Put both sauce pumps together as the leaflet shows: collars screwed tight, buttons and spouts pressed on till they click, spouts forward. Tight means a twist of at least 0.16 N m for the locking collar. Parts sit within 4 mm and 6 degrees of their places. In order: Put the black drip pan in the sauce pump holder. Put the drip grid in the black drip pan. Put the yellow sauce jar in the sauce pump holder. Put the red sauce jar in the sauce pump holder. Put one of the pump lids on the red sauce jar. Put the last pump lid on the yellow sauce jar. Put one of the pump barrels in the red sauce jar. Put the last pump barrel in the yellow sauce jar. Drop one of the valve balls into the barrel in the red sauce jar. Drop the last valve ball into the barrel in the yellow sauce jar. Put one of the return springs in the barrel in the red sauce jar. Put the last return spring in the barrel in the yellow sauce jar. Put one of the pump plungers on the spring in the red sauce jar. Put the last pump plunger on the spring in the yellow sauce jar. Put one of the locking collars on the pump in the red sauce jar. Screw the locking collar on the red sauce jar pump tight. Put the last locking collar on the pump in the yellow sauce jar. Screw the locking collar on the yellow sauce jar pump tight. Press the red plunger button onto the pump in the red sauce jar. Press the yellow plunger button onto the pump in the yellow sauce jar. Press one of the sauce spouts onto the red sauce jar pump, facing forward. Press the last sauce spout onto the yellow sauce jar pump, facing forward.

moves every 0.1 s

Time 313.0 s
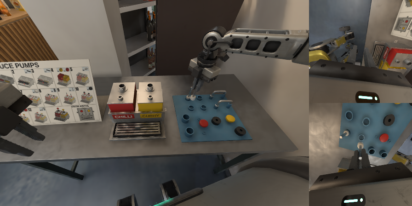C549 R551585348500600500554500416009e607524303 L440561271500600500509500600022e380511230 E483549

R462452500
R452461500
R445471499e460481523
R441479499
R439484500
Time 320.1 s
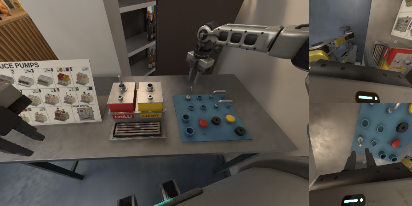C549 R554590367500600500554500416028e598526310 L440560271500600500509500600022e380511230 E483549

R501513500
hold
hold
hold
hold
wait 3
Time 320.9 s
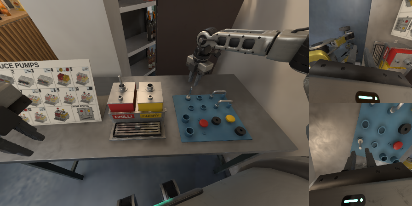C549 R554593367500600500554500416028e598527310 L440560271500600500509500600022e380511230 E483549

R500508501
R500517502
R500525501e496505503
R500528500
R500522500
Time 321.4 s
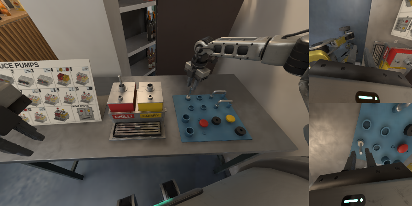C549 R554603367500600500554500416028e596529311 L440560271500600500509500600022e380511230 E483549

R501515500
R500507500
hold
R500500500
hold
hold
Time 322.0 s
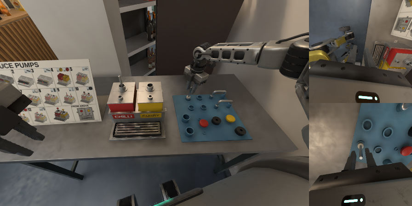C549 R555607367500600500554500416028e596531312 L440560271500600500509500600022e380511230 E483549

R500500500500500500472
hold
hold
hold
R500495500
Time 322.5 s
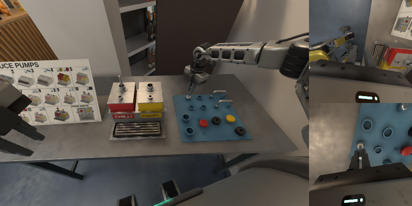C549 R555607367500600500554500416009e596531311 L440560271500600500509500600022e380511230 E483549

R500486500
R497471499
R492456498
R483449495
R470452490
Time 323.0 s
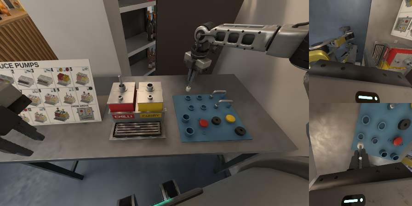C549 R549587365500600501554501416009e597525311 L440560271500600500509500600022e380511230 E483549

R459459487
R452465485
R450468484
R449470484e471482510
R449470484
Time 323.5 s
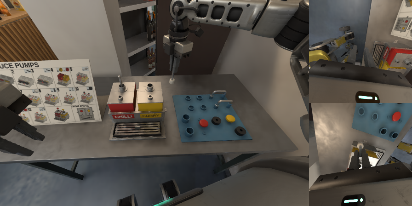C549 R525569357500600500554500416009e584516316 L440560271500600500509500600022e380511230 E483549

R449470484
R451471485
R454473486
R463481488
R476494492
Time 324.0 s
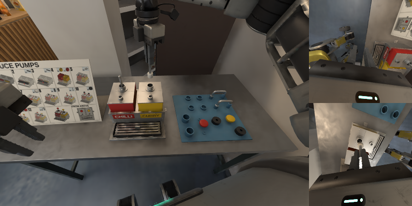C549 R498555349500600500554500416009e565508319 L440560271500600500509500600022e380511230 E483549

R487506497
R495513499
R500513500
hold
hold
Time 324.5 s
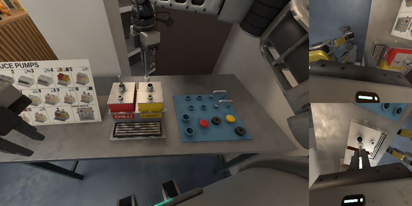C549 R496559348500600500554500416009e563510320 L440560271500600500509500600022e380511230 E483549

hold
hold
R500500500
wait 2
R504506503
R507511505
R507515504
R504515503
